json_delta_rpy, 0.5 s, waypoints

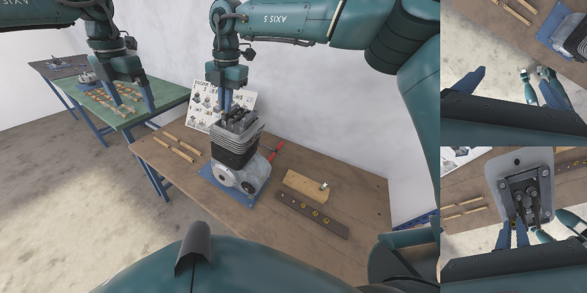R 522 -78 361, -1 0 -100, -72 -69 0, 11. L 524 183 386, 0 0 -100, -46 -89 0, 110. Base. Head -7 43. Camera 111 -10 581, 73 -9 -68, -13 -99 0

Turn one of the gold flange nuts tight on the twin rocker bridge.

{"right": {"position": {"x": 1.1, "y": -0.9, "z": -1.1}, "rotation": {"roll": -0.5, "pitch": 0.0, "yaw": -45.3}, "grip": 0.24}, "left": {"position": {"x": 0.4, "y": -0.1, "z": -0.3}, "rotation": {"roll": 0.0, "pitch": 0.1, "yaw": 0.0}}, "base": {"forward": 0.1, "left": 0.0, "turn_left": 0.0}, "head": {"pan": 0.2, "tilt": 0.0}}
